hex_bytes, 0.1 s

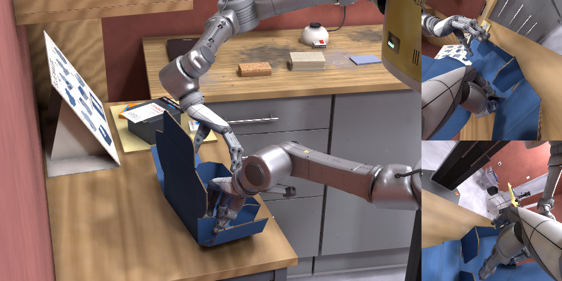R -3 826 1416, -12 91 -40, 95 -1 -30, 104, tips 9 -9 133, 25 112 135, 7 111 135, -11 112 132. L 3 874 1222, -38 91 -15, 36 0 -93, 0, tips 17 -41 133, 24 -55 135, 6 -55 134, -11 -54 131. Base. Camera 911, 0 47 88, 100 1 0

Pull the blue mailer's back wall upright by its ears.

800800800800800800012800800800800800800800800800800800800800800800800800800FFF8008008008008008008008008008008137F6800800800
